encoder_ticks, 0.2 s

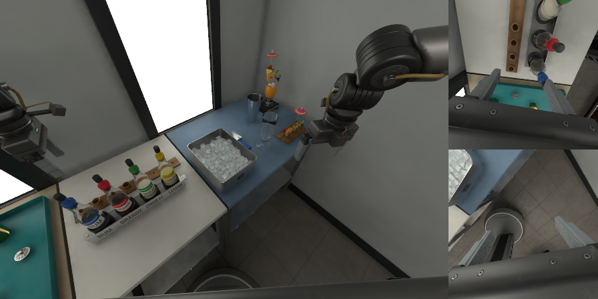R joints 126 44 -121 122 -73 19 159, 450 -310 281, 0 0 -100, 9 -100 0, 110. L joints 137 58 -132 112 -82 22 -102, 440 452 302, -1 0 -100, -85 -52 1, 79. Torso joints 772. Base. Camera 130 -4 667, 68 -4 -74, -5 -100 0
3485,2545,671,3434,1222,2269,3853,110,3611,2713,543,3321,1117,2293,884,79,772,0,0,2048

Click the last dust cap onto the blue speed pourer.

3485,2545,672,3437,1222,2268,3855,110,3599,2665,531,3234,1129,2317,837,82,773,0,0,2048
